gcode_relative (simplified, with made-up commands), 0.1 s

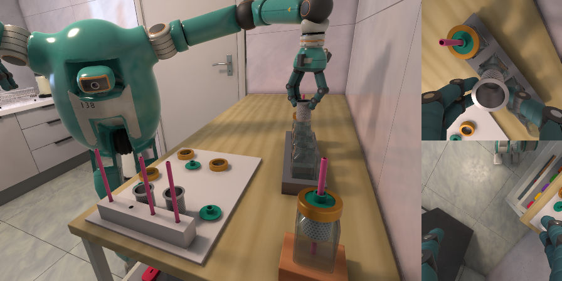R 395 -193 303, 0 0 -100, 0 100 0, 126, tips 0 -75 146, 12 74 147, -12 74 147. L 426 587 172, -4 -2 -100, 97 25 -5, 32, tips 0 25 145, 12 -25 147, -12 -24 147. Base. Camera 981 178 337, -90 20 -38, 25 96 -8

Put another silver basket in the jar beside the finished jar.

T2 G91 G1 X-0.3 Y0.2 Z-1.7 A0.0 B0.0 C0.0 S17.8
